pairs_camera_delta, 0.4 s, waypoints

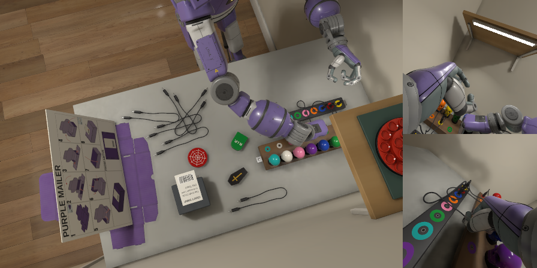R 440 -11 1195, 11 21 97, 94 -35 -3, 0, tips 35 65 102, 20 42 64, 5 40 64, -10 38 58. L 466 -166 999, -37 93 9, -80 -36 47, 10, tips 18 -29 106, 18 -65 108, 7 -44 74, -10 -40 66. Base. Camera 1181, 1 -23 -97

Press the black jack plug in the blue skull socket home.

R: position x=-5 y=+3 z=+16 rotation rx=+0.9 ry=-2.0 rz=+0.5 thumb thumb_x=+0 thumb_y=+0 thumb_z=+0 index index_x=+0 index_y=+0 index_z=+0 middle middle_x=+1 middle_y=+0 middle_z=+4 ring ring_x=+0 ring_y=+0 ring_z=+1 | L: position x=+2 y=+2 z=+0 rotation rx=+0.1 ry=+0.0 rz=+0.0 grip=+1 thumb thumb_x=+0 thumb_y=+0 thumb_z=+0 index index_x=+1 index_y=+0 index_z=+0 middle middle_x=+0 middle_y=+0 middle_z=+0 ring ring_x=+0 ring_y=+0 ring_z=-1 | base forward=+0 left=+0 turn_left=+0.0
